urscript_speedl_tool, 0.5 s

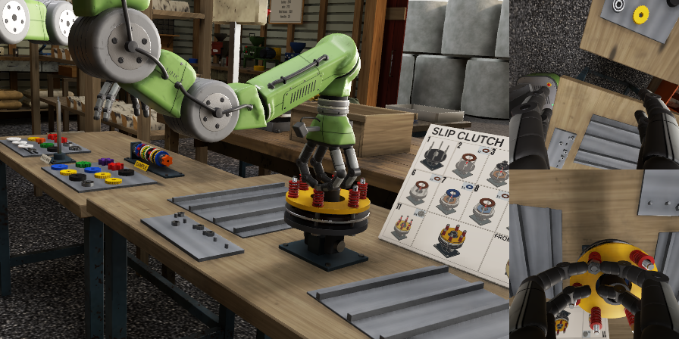R 155 273 1069, 0 100 -1, -61 0 80, 14, tips 19 -15 131, 18 15 131, -18 12 130, -18 -12 130. L -358 215 1568, 0 100 0, 56 0 83, 126, tips 19 74 147, 18 -74 147, -18 -74 146, -18 74 147. Base. Camera 1250, 1 22 98, 100 -6 0

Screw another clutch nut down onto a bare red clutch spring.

speedl(in_tool([0.017, -0.029, 0.000, 0.00, 0.01, 2.08]), a=5) # right
rq_move(232) # right
set_thumb([0.000, 0.000, 0.000]) # right
set_index([0.000, 0.000, 0.000]) # right
set_middle([0.000, 0.002, 0.000]) # right
set_ring([0.000, -0.002, 0.002]) # right
speedl(in_tool([0.000, 0.000, 0.000, 0.00, 0.00, 0.00]), a=5) # left
rq_move(0) # left
set_thumb([0.000, 0.000, 0.000]) # left
set_index([0.000, 0.000, 0.000]) # left
set_middle([0.000, 0.000, 0.000]) # left
set_ring([0.000, 0.000, 0.000]) # left
set_base([0.000, 0.000, 0.000])
